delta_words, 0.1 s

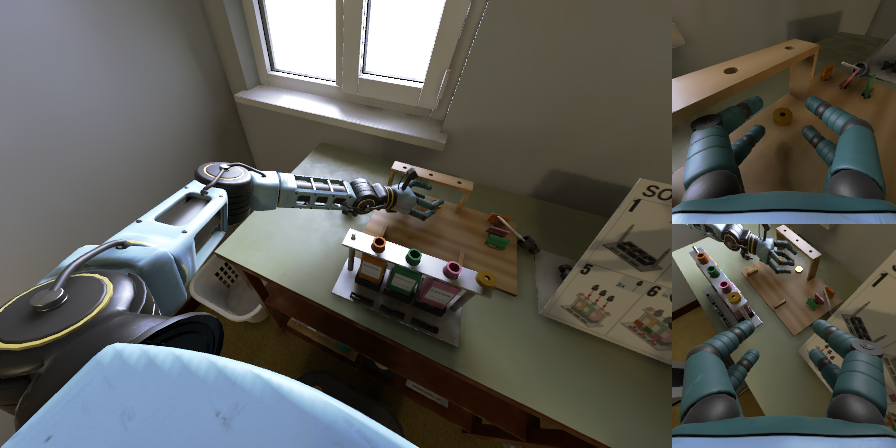R 425 257 100, -35 64 68, 89 0 46, 60, tips 19 -38 131, 19 38 131, -19 38 131, -19 -38 131. L 265 456 468, 92 29 26, 27 0 -96, 43, tips 19 30 131, 19 -29 131, -19 -30 131, -19 30 131. Base. Camera 509, 0 77 64, 100 0 0

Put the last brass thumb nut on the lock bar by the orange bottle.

R right 0t500500500i500500500m500500500r500500500 L right 14 down 5 away 4 open 1t500500500m500500500r500500500 B500500500
